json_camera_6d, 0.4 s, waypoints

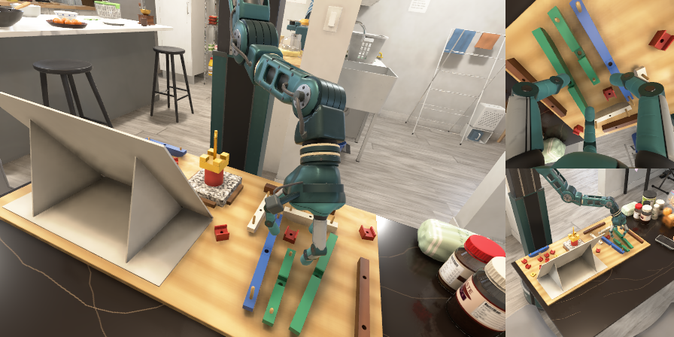R 85 126 457, -12 83 54, -14 -55 82, 71, tips 0 -44 152, 38 22 152, -38 22 152. Base. Camera 444, 12 -84 -54
{"arm": {"position": [0.085, 0.126, 0.457], "rotation": [-0.982, -0.024, -0.188, -0.143, -0.553, 0.821], "gripper": 0.071, "thumb": [0.000, -0.044, 0.152], "index": [0.038, 0.022, 0.152], "middle": [-0.038, 0.022, 0.152]}, "base": [0.000, 0.000, 0.000]}

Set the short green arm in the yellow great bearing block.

{"arm": {"position": [0.082, 0.147, 0.471], "rotation": [-0.982, -0.024, -0.187, -0.143, -0.553, 0.821], "gripper": 0.071, "thumb": [0.000, -0.043, 0.152], "index": [0.038, 0.022, 0.152], "middle": [-0.038, 0.022, 0.152]}, "base": [0.000, 0.000, 0.000]}
